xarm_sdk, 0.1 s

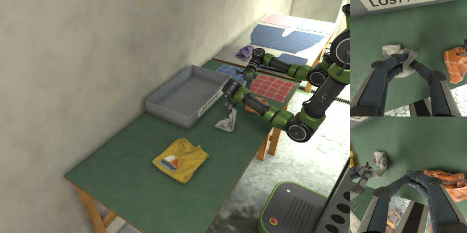R 544 -99 112, 0 44 -90, 0 -90 -44, 0, tips 0 -5 145, 12 4 146, -12 5 146. L 538 60 111, 29 -20 -94, -30 -95 11, 0, tips 0 8 145, 12 -8 146, -12 -8 146. Base. Camera 53 1164 1004, 49 -61 -62, -80 -59 -4
right.set_servo_cartesian([544.2, -99.1, 112.0, -154.2, -0.1, 0.0])
right.set_gripper_position(0)
right.move_thumb(0.0, -4.7, 144.7)
right.move_index(11.5, 3.7, 146.4)
right.move_middle(-11.5, 4.9, 145.9)
left.set_servo_cartesian([538.1, 59.6, 111.4, 173.3, -19.3, -15.2])
left.set_gripper_position(0)
left.move_thumb(0.0, 7.9, 144.8)
left.move_index(11.5, -8.2, 146.3)
left.move_middle(-11.5, -8.5, 146.2)
base.move(0.0, 0.0, 0.0)

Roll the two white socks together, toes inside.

right.set_servo_cartesian([546.6, -90.0, 110.7, -153.8, -0.2, -0.2])
right.move_thumb(0.0, -2.5, 143.7)
right.move_index(11.5, 0.9, 145.2)
right.move_middle(-11.5, 3.5, 146.0)
left.set_servo_cartesian([536.5, 61.1, 111.1, 172.7, -19.5, -15.0])
left.set_gripper_position(1)
left.move_thumb(0.0, -4.4, 139.3)
left.move_index(11.5, 1.8, 142.4)
left.move_middle(-11.5, 0.7, 142.6)
